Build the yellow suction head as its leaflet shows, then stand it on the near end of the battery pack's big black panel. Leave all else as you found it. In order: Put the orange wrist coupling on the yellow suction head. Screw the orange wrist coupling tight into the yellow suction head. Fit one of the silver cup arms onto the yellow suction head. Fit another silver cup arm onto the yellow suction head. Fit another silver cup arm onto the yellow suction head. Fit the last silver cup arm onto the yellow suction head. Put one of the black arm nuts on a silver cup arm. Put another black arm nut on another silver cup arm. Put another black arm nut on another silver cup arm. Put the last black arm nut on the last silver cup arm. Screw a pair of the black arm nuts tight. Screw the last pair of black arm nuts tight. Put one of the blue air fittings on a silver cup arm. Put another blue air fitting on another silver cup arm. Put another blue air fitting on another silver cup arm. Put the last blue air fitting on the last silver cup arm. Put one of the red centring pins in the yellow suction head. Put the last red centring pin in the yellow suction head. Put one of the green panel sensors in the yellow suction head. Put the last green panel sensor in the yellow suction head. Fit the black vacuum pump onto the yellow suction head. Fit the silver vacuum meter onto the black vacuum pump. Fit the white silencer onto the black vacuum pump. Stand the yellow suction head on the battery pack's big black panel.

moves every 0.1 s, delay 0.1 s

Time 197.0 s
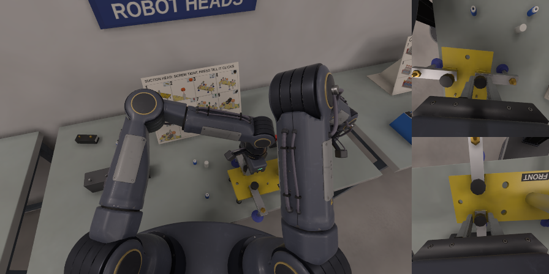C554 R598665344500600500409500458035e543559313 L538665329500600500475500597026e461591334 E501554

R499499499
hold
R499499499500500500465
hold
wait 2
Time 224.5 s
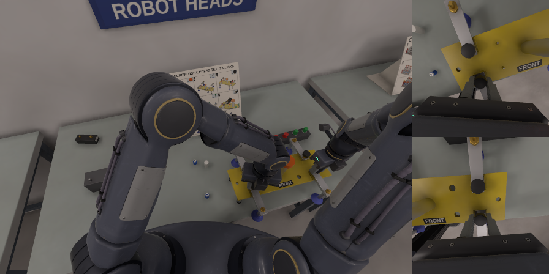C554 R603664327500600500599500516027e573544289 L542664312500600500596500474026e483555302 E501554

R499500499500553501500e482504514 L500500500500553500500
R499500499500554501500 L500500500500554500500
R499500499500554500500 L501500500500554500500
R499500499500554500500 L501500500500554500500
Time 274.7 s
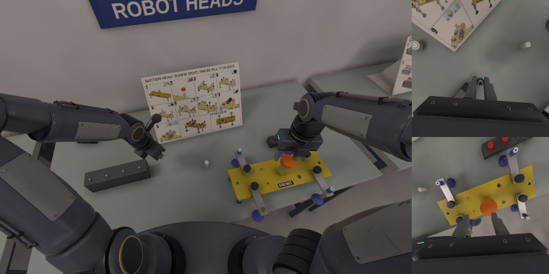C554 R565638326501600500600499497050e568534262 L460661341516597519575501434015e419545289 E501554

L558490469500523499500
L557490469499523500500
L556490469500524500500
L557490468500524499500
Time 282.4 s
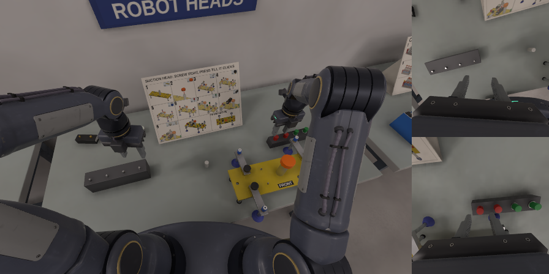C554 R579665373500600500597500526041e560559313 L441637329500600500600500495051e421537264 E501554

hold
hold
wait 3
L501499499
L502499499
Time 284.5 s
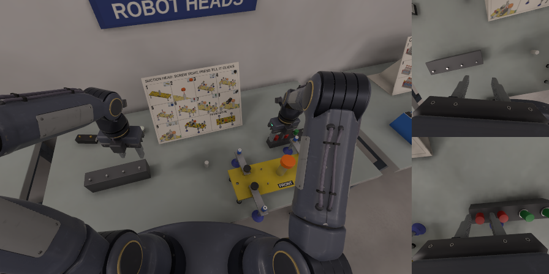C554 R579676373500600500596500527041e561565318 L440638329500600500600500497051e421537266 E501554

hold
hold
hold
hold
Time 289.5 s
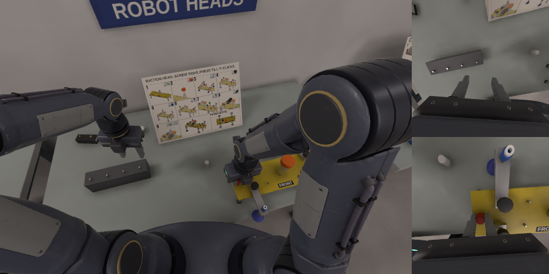C554 R529668318500600500596500527019e540539285 L440638330500600500600500497051e421537267 E501554

R501508499
hold
hold
R501504499
R501500499500500500513
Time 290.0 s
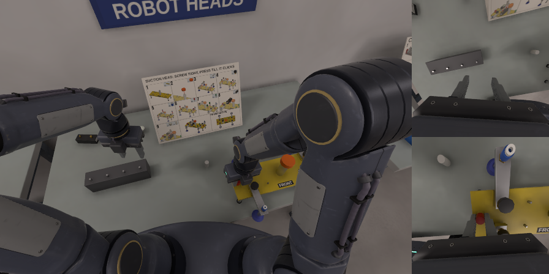C554 R529669318500600500596500527019e539540286 L440638330500600500600500497051e421538267 E501554

hold
hold
hold
hold
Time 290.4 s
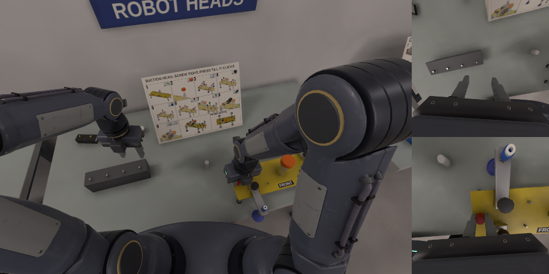C554 R529669318500600500596500527022e540539285 L440638330500600500600500497051e421537266 E501554

R500499499
R500497499
R500487499
R502475501
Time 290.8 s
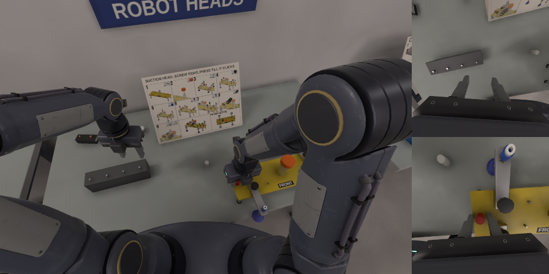C554 R529668318500600500596500527032e540539285 L440638330500600500600500497051e421537266 E501554

R511464509
R521461519500500500503e525491477
R532469530e521497492
R541482538500500500506
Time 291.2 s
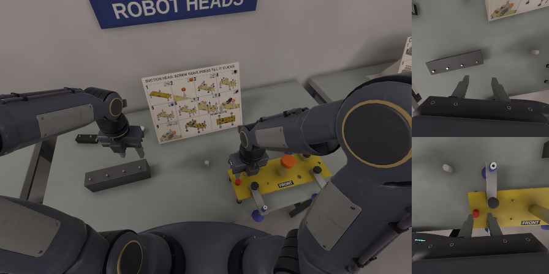C554 R535653323500600500596500527032e550535275 L440638330500600500600500497051e421537266 E501554

R546494543
R546501543
R547505543
R546508543501500499503
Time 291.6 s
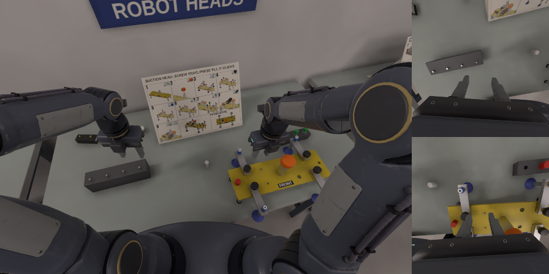C554 R551651339499600500596501527038e554538283 L440638330500600500600500497051e421537266 E501554

R545509542
R545510542
R545511542
R544513542
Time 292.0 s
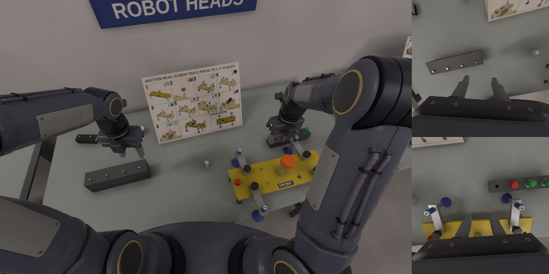C554 R573655360500600500596500527041e560549302 L440638330500600500600500497051e421537266 E501554

R538514537
R532515530
R522515521
R513514512
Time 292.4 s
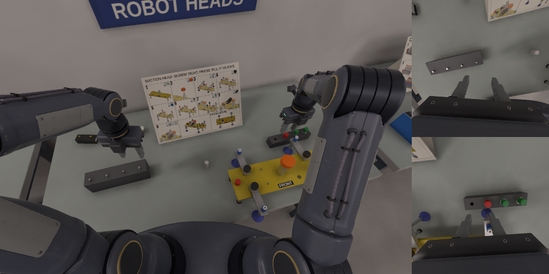C554 R589662374500600500596500527041e567561313 L439638329500600500600500497051e421537266 E501554

R504508504
R501502501
hold
hold
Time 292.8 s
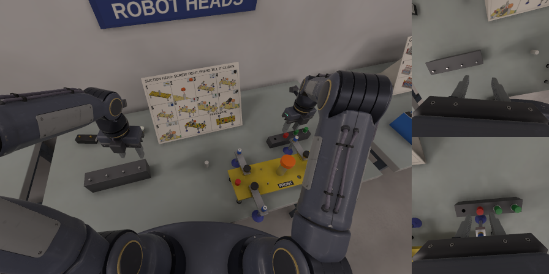C554 R591665377500600500596500527041e567563315 L439638329500600500600500497051e421537266 E501554

hold
hold
hold
R499499499
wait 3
R500512499
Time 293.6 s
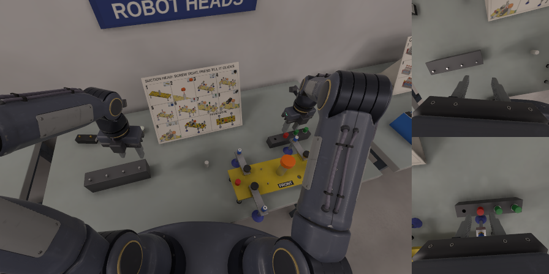C554 R591665377500600500596500527041e567563315 L439638330500600500600500497051e421537266 E501554

R500524499e498513511
R500527498
R500521499500500500500
R500512499
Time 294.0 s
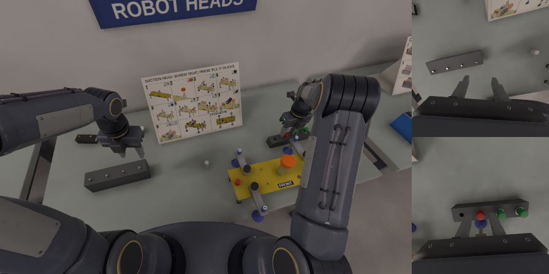C554 R591674376500600500596500527041e567568319 L439638329500600500600500497051e421537266 E501554

R500504499
hold
R500499499500500500460
R500499499
hold
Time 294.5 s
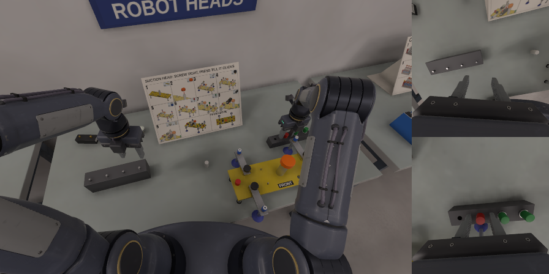C554 R591676377500600500596500527041e567569319 L439638329500600500600500497051e421537266 E501554

hold
hold
hold
hold
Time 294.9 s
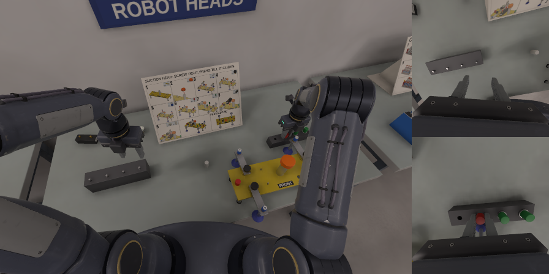C554 R591676376500600500596500527019e567569319 L439638329500600500600500497051e421537266 E501554

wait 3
R500488499
R500475499
R500460499
R501451496
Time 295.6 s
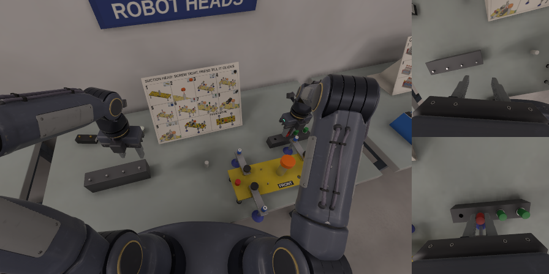C554 R591669376500600500596500527019e567564316 L439638329500600500600500497051e421537266 E501554

R506446489
R512448478
R519457466
R524467457
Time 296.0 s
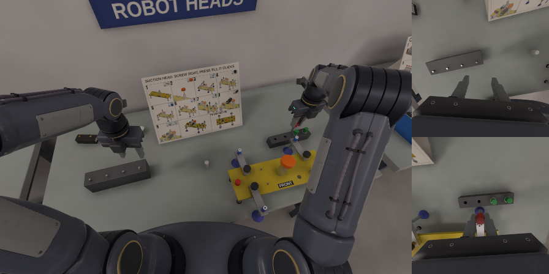C554 R594648370500600501596500527019e569552303 L440638329500600500600500497051e421537266 E501554

R527480452
R529489449e510482466
R528503450
R525516455
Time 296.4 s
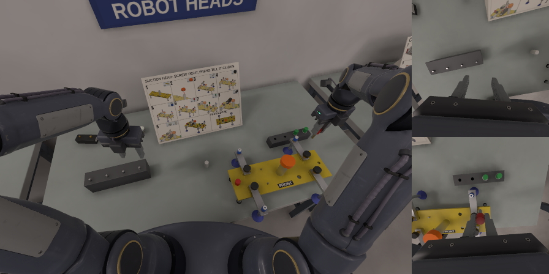C554 R606640350500600501596500527019e573544288 L439638330500600500600500497051e421537266 E501554

R518528468
R510534482
R503530492
R500520498
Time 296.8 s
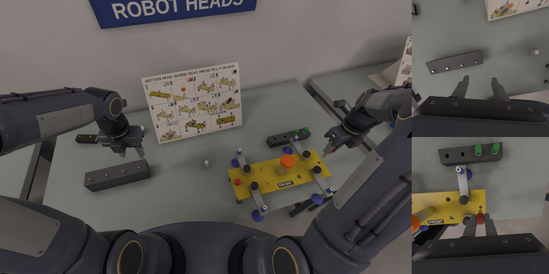C554 R612651339500600500596500527019e577545288 L439638330500600500600500497051e421537266 E501554

R499510499
hold
hold
R500499499
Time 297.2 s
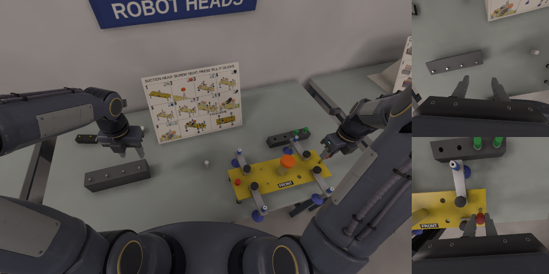C554 R612657338500600500596500527019e577546291 L439638330500600500600500497051e421537266 E501554

hold
R500501499
R500502499
R500504499
R500504499
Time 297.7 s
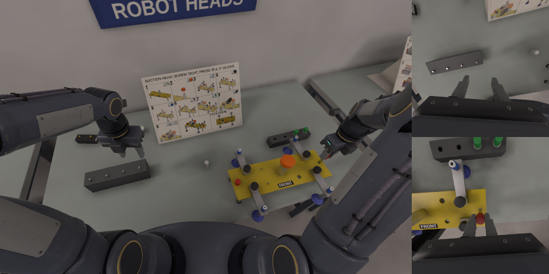C554 R612658338500600500596500527019e578547291 L439638330500600500600500497051e421537266 E501554

R499505499
R499505499
R499505499
R500505499
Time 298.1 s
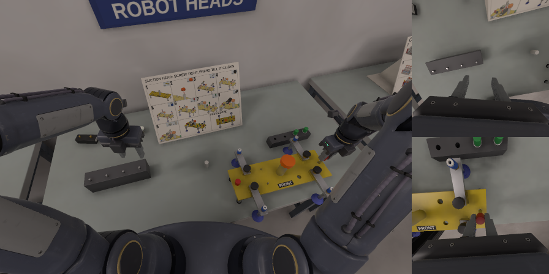C554 R612660338500600500596500527019e578548293 L439638330500600500600500497051e421537266 E501554

R500505499
R499505499
R499505499
R500505499
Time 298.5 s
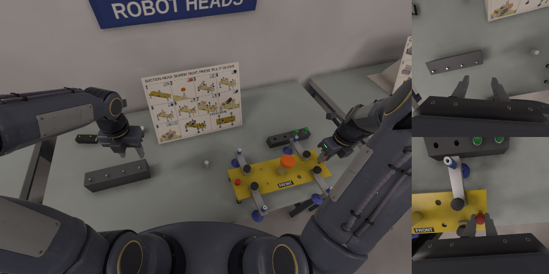C554 R612663338500600500596500527019e579549294 L439638330500600500600500497051e421537266 E501554

R500506499
R500507499
R500507499
R500506499
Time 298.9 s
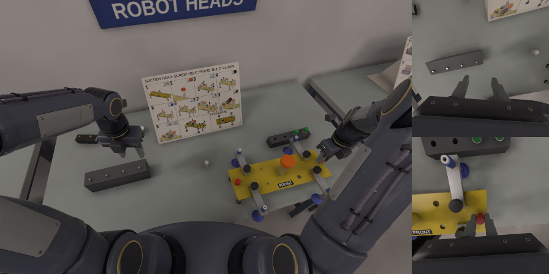C554 R612665339500600500596500527019e579550295 L440638330500600500600500497051e421537266 E501554

R500507499
R500509499
R500510499
R500509499
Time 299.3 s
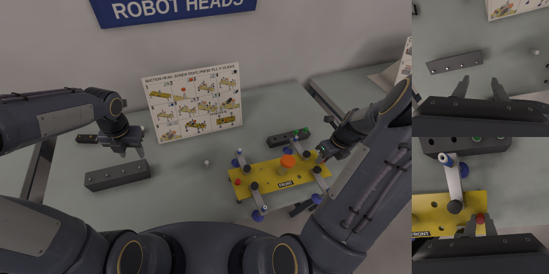C554 R612667339500600500596500527019e580551296 L440638330500600500600500497051e421537266 E501554

R500509499
R500509499
R500507499
hold
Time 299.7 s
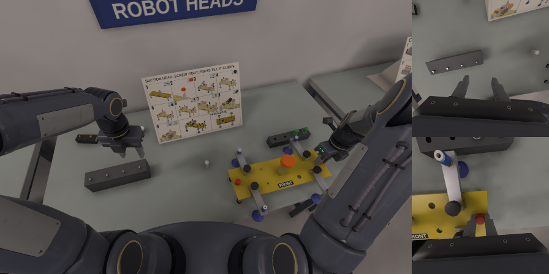C554 R613669339500600500596500527019e580552298 L440638330500600500600500497051e421537267 E501554

hold
R500503499
R500500499500500500513
R500499499
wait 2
